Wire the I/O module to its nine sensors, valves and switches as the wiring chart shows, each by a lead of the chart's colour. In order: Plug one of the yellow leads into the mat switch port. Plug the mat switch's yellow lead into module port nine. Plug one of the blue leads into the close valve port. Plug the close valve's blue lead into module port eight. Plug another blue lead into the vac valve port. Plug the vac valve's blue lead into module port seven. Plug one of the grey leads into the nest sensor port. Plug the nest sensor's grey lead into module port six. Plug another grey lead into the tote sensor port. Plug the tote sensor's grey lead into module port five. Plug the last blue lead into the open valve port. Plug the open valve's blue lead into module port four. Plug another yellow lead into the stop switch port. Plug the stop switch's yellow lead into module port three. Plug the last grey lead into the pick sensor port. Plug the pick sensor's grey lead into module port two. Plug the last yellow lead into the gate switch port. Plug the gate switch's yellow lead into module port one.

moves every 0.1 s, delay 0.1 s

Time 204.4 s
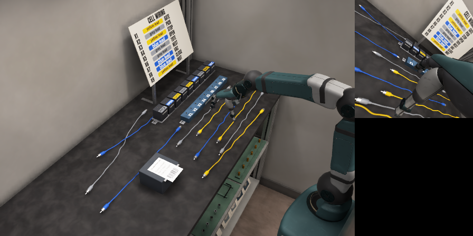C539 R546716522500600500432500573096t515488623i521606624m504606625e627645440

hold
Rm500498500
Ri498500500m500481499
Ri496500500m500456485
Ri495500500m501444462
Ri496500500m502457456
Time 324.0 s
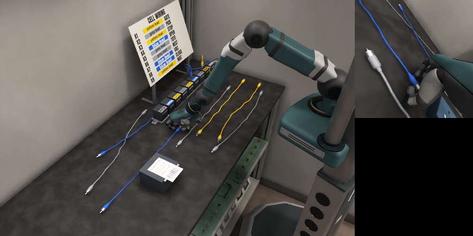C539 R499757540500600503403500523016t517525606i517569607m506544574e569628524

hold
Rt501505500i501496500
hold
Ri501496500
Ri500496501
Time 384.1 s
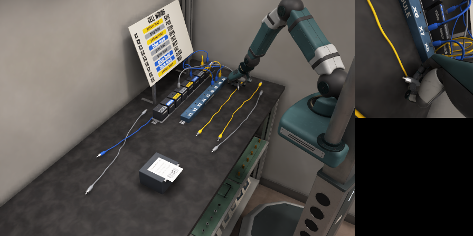C539 R582754629536589526413523543002t518534605i519557606m506544571e609622567

R500493500m500500497
R500485500i503485492m500500497
R500475500i503485491m500500497
R500471499
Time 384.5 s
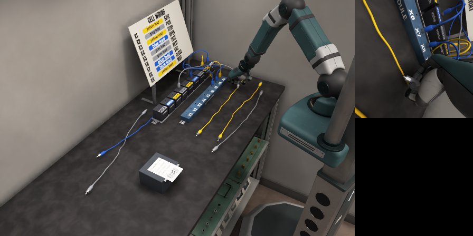C539 R582748629536589526413523543001t519535606i519557607m506544568e611618565

R500480499m500500497
R500493500
Rm500500497
hold
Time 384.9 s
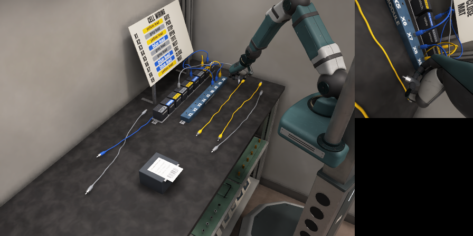C539 R582743629536589526413523543001t519535606i519557607m506544565e612615562

R500495500500500500500
R496473499504497501500m500501499
R492449498508494501500
R491437497510492501500
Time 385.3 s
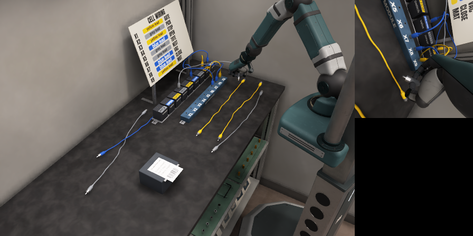C539 R580732629534588533411519540001t519535606i519557607m506544563e614608556

R491436497510492501500
R490437498510493501500
R489438497510492501500
R485441491512490501500
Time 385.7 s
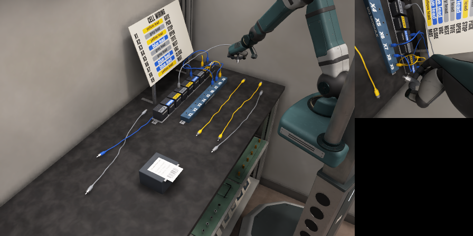C539 R576707628529583548407513533001t519535606i519557607m506545563e619597544

R478448483514488501500
R469467470516484501500
R461487459517482502500
R456505456517481502500
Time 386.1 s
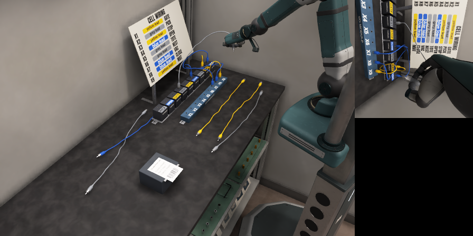C539 R563688617512568572401505512001t519535606i519557607m506545563e624588527

R456518459516482503500
R459536471514485503500
R464550486511489503500
R472558501508494502500
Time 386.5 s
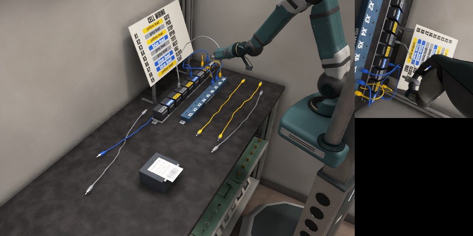C539 R546701605493552585400501491001t519535606i519557607m506545563e611595533

R479559510505497501500
R486554512503499501500
R490548511502500501500
R494542510502500501500
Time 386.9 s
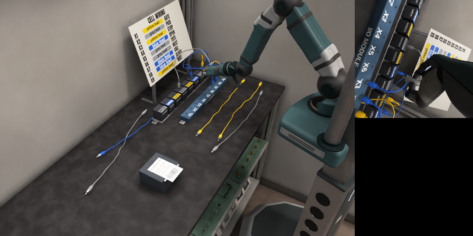C539 R539723610491546588401500489001t519535606i519557607m506545563e595612547

R497537509
R500533508500501500500
R502528507500501500500
R501516504
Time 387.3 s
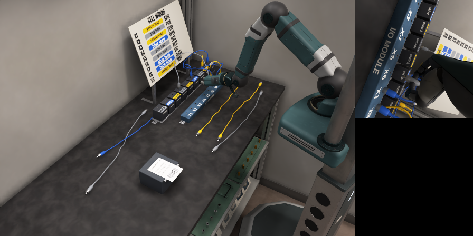C539 R538737614492545589400500491001t519535606i519557607m506545563e589625554

R500506501
Rt500515491
hold
hold
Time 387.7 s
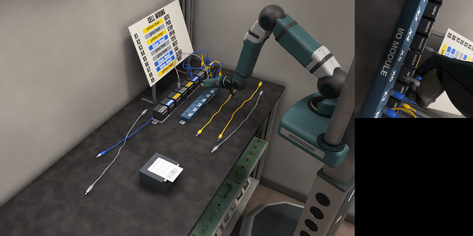C539 R538738614492545589400500491001t519535606i519557607m506545563e589626555

R498505503
R497510505
R498511503
R500508500
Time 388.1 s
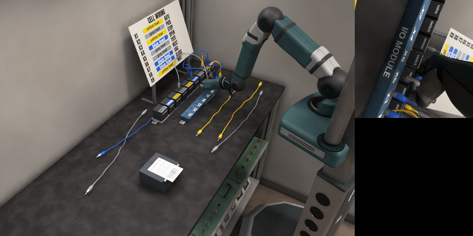C539 R537742616492545589400500491001t518535606i519557607m506545563e588629556

R500504499
R500502499
R501501498
R502501497
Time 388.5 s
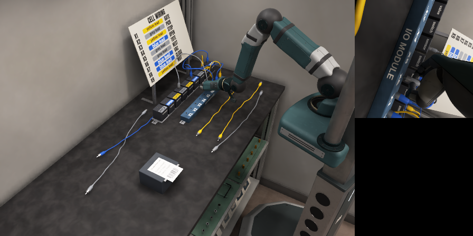C539 R538743615492545589400500491001t518535606i519557607m506545563e587630557

R502501497
R502501497
hold
R502502498
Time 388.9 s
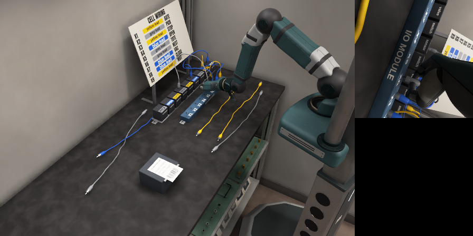C539 R538743615491545589400500491001t518535606i519557607m506545563e587630557

hold
hold
R503501498
R504502497
